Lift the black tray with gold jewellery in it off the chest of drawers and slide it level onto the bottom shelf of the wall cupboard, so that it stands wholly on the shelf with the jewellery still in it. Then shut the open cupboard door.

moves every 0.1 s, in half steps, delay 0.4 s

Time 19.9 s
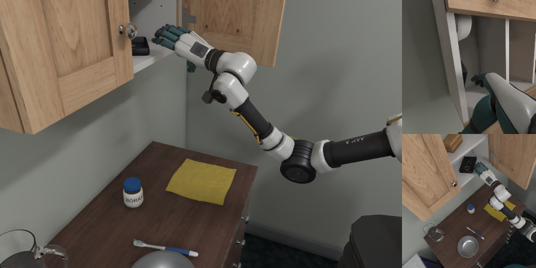C530 R483560469451534581428432485096t515479618i521615619m504615620r487616616l472612597e575618421

R536530502504500519500
R536534502504500519500
R534536500504500519500
R530534499505498515500
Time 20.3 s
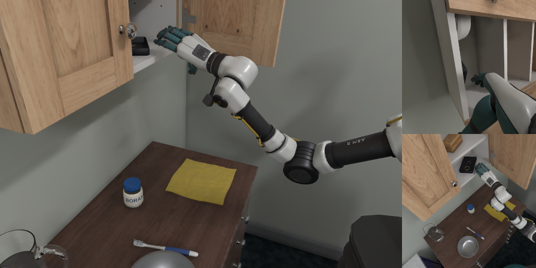C530 R484562469450531581431429485096t515479618i521615619m504615620r487616616l472611597e577619422

R526534499505498513500
R524532501503498510500
R524532503503498510500
R524530503503496510500
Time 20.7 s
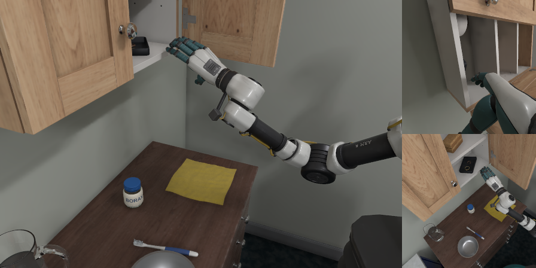C530 R491569470446522581441421482096t515479618i521615619m504615620r487616616l472610598e592624428

R524530503503496510500
R522530502503496510500
R524532504503496510500
R523532506505494513500
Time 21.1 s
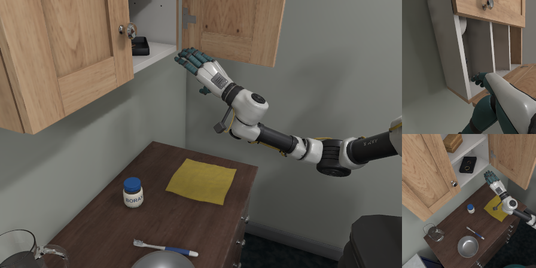C530 R496576470444516581447418479096t515479618i521615619m504615620r487616616l472611598e606623434

R527532509505492515500
R531532511504490517500
R533528515504488517500
R538524522504486521500
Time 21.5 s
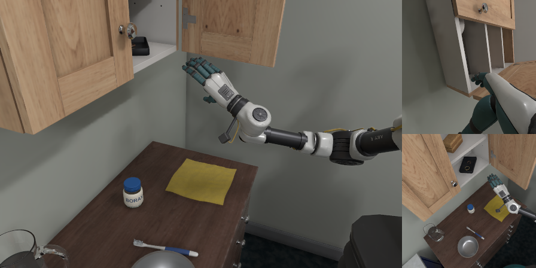C530 R501583472440509580454415476096t515479618i521615619m504615620r487616616l472611598e617618441

R541516528504484523500
R547506535503482526500
R552496542503478528500
R557484546503474528500
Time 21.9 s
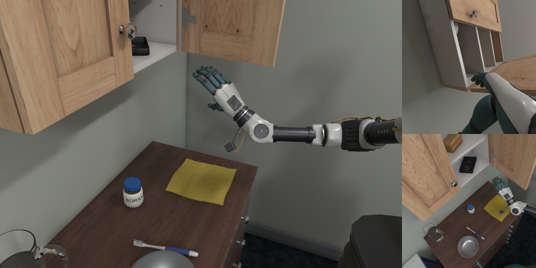C530 R507589475434499575466411469096t515479618i521615619m504615620r487616616l472611598e626611447

R561468551503472530500
R558448540507470531500
R546430523511470527500
R528426501516474522500
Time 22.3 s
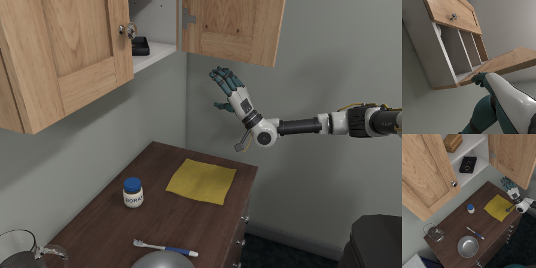C530 R517590482426484565488408463096t515479618i521615619m504615620r487616616l472611597e631601452

R512432481516482516500
R498444464519490510500
R489452451521494506500
R478464437522500502500
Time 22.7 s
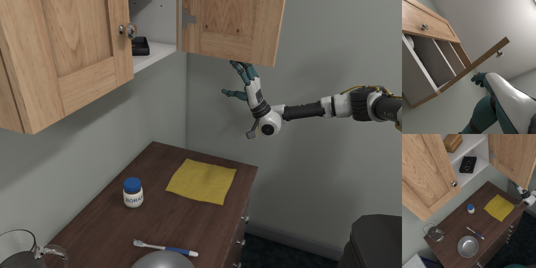C530 R527579488418465546514410458096t515479618i521615619m504615620r487616616l472611597e631588457

R464474422524506501500
R451484414524514497500
R438490417523518492500
R428494424519520488500
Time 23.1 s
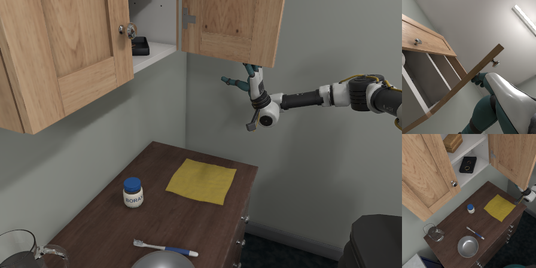C530 R526569481418455534523418447096t515479618i520613619m504615620r487616616l472611597e629580459

R421496433516522486500
R416498443512524483500
R408500452510524481500
R407500462508524479500
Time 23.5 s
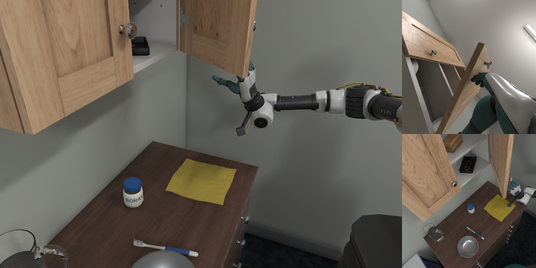C530 R515566465420452535515427433096t515479618i521614619m504615620r487616616l472611597e627587458

R410498474504524480500
R421498486502520482500
R432498493500518484500
R446498498497516486500
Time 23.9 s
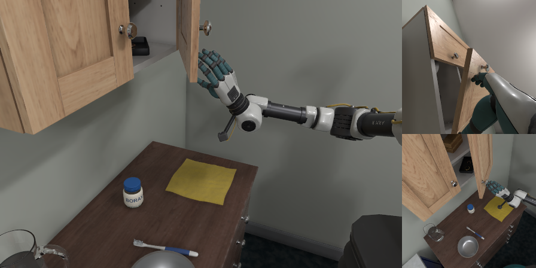C530 R498566454421457544495433426096t515479618i521615619m504615620r487616616l472611597e618603452

R458498500497512490500
R468498501499508492500
R476498501
R486498503
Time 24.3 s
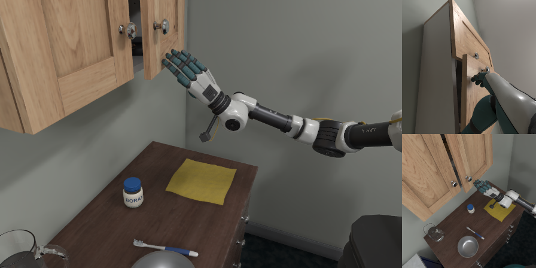C530 R483566452424465555477436427096t515479618i521615619m504615620r487616616l472611597e605612444

R492498503498500500500
R494498501
Ri502498502
Ri502497502
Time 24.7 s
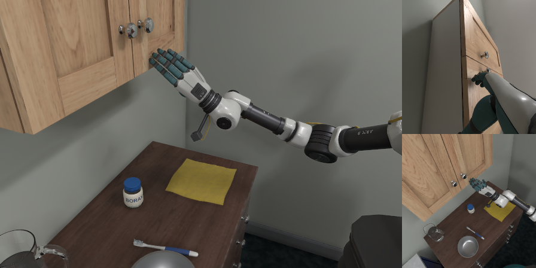C530 R477567453426468559471436429096t515479618i520616618m504615620r487616616l472611597e597614440

R498498500
R513502493i503496502
R534506485
R561512474t500499500
R578512470i499501499
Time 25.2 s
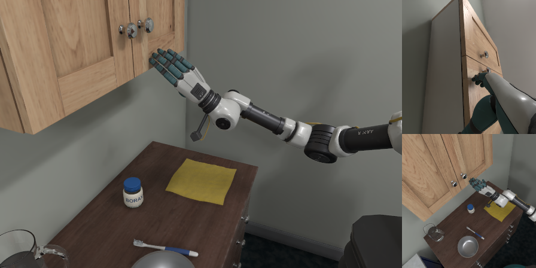C530 R476567453425468558472436429096t515479618i520617618m504615620r487616616l472611597e597614440

R571510473
R552504479
R526500487
hold
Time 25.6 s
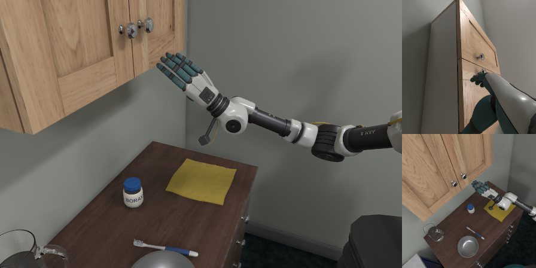C530 R484569450425469559470436429096t515479618i522613620m504615620r487616616l472611597e603615442

hold
R498498498
hold
hold
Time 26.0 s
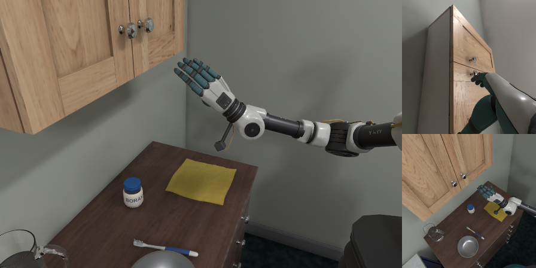C530 R493570447426469559470436429096t515479618i521614619m504615620r487616616l472611597e614613445

hold
hold
hold
hold
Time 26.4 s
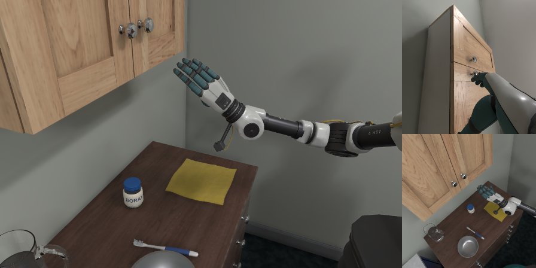C530 R493570447426469559470435430096t515479618i521614619m504615620r487616616l472611597e614613445

hold
hold
hold
hold
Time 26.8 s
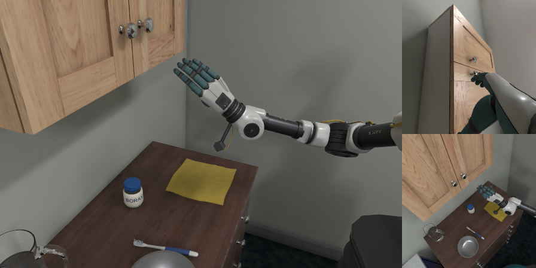C530 R493570447426469559470435430096t515479618i521614619m504615620r487616616l472611597e614613445

hold
hold
hold
hold
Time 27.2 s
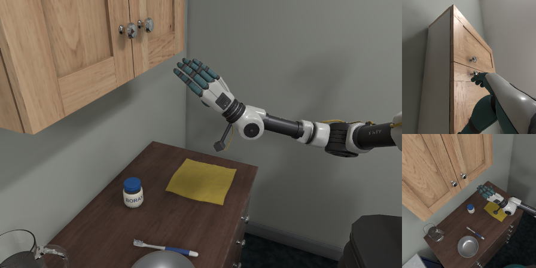C530 R493570447426469559470435430096t515479618i521614619m504615620r487616616l472611597e614613445

done
